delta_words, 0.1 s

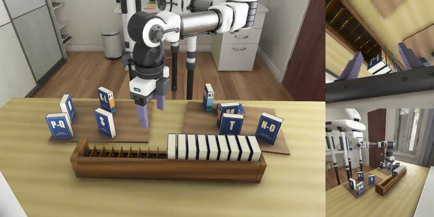R -34 363 476, 1 100 0, 49 -1 87, 76. Base. Camera 1259, -1 59 81, 100 2 0

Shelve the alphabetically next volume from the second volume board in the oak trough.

R left 49 away 58 cw 26 B500500500
